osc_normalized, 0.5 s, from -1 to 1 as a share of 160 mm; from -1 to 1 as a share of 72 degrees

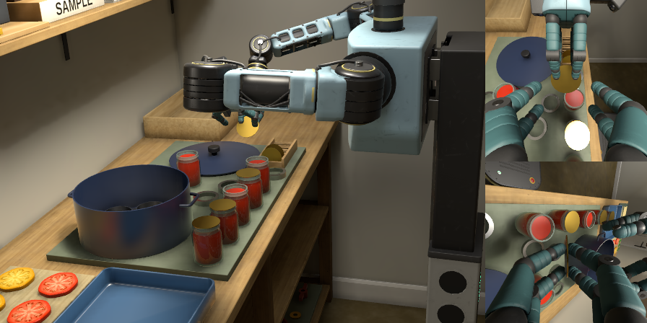R 458 -219 216, -3 68 -73, -3 73 68, 0, tips 19 -7 130, 19 8 131, -19 8 131, -19 -8 131. L 455 -152 250, 3 -71 -71, -100 -4 0, 65, tips 19 41 131, 19 -40 131, -19 -41 131, -19 41 131. Base. Camera -155 1386 777, 34 -86 -37, -94 -35 -6

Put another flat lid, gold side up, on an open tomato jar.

[-0.004, 0.003, 0.001, 0.005, 0.001, 0.005, 1.00, 0.000, 0.000, 0.000, 0.000, 0.000, 0.000, 0.000, 0.000, 0.000, 0.000, 0.000, 0.000, 0.003, -0.002, 0.002, 0.000, 0.000, 0.000, -0.17, 0.000, 0.000, 0.000, 0.000, 0.000, 0.000, 0.000, 0.000, 0.000, 0.000, 0.000, 0.000, 0.000, 0.000, 0.000]
